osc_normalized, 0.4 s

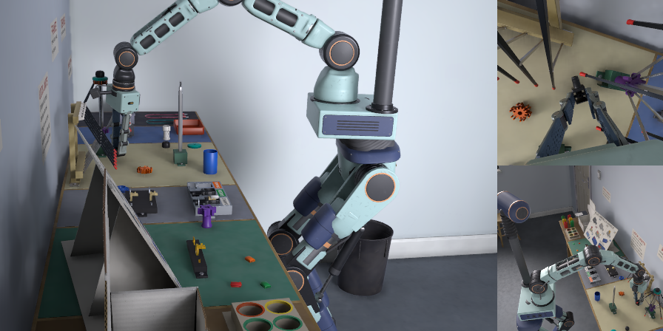R 678 -3 792, 11 -13 -99, 61 -77 17, 28. Base. Camera 365 1881 1322, -4 -95 -30, -100 3 4

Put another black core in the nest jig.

[-0.312, 0.150, 0.152, 0.003, -0.017, -0.124, 0.74, 0.000, 0.000, 0.000]
